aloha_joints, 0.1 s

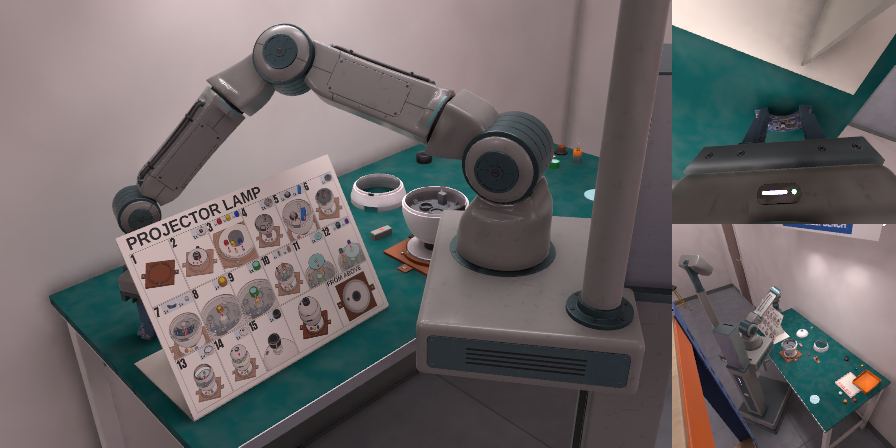R joints 15 67 37 81 -48 48 -132, 654 71 21, 0 0 -100, 18 98 0, 43. Torso joints 589. Base. Camera 61 1035 790, 22 -85 -48, -97 -23 -5
[0.267, 1.171, 0.641, 1.411, -0.837, 0.841, -2.310, 0.40, 0.589, 0.000, 0.000, 0.000]

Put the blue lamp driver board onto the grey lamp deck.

[0.279, 1.128, 0.662, 1.427, -0.817, 0.870, -2.319, 0.48, 0.589, 0.000, 0.000, 0.000]
